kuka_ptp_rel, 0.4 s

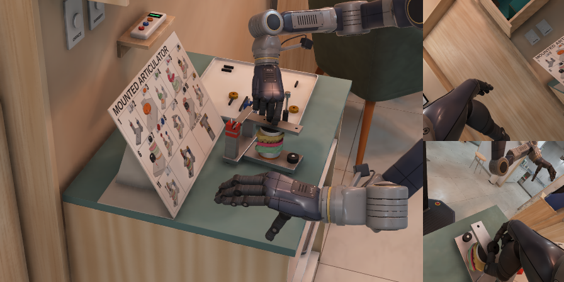R joints 56 63 -81 90 96 -81 -65, 439 -166 121, 0 0 -100, -7 100 0, 14, tips 18 26 107, 17 66 108, 6 45 63, -10 43 56, -22 41 51. L joints 10 39 49 101 45 -94 -56, 532 386 278, 65 -17 -74, -72 19 -67, 96, tips 15 12 123, 21 -106 124, 4 -106 125, -13 -107 122, -28 -104 102. Torso joints 559. Base. Camera 618 1324 1054, -2 -83 -56, -100 0 3

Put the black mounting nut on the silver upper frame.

R: PTP_REL {A1 0.17, A2 -0.22, A3 -0.15, A4 -0.07, A5 -0.15, A6 0.05, A7 -0.26}
R: GRIP(0.0)
R: SET_thumb({thumb_x -1.4, thumb_y 1.2, thumb_z 0.4})
